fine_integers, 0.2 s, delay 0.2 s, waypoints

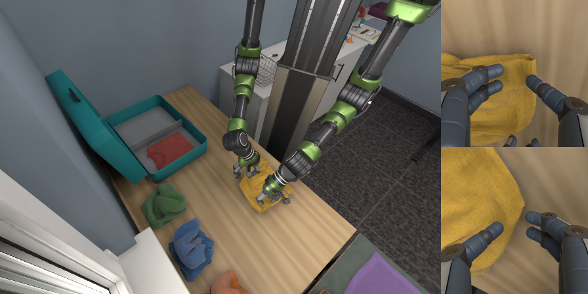R 385 -61 75, 5 -2 -100, 46 -89 4, 28, tips 0 -23 146, 12 22 147, -12 22 146. L 452 69 74, 4 -4 -100, 78 -62 5, 27, tips 0 23 145, 12 -22 147, -12 -22 146. Base. Camera 944 71 942, -58 -27 -77, -46 89 3
38498,-6092,7503,30175,7375,630,2753,0,-2277,14561,1152,2169,14658,-1151,2202,14645,45166,6912,7424,27870,13398,321,2742,0,2286,14531,1152,-2154,14669,-1151,-2179,14634,0,0,0

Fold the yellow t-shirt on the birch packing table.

32390,-3871,8649,29828,9361,284,2774,0,-2294,14557,1152,2156,14652,-1151,2230,14640,40927,9753,8621,27847,13397,323,2738,0,2249,14515,1151,-2183,14665,-1151,-2167,14634,-24,-21,7
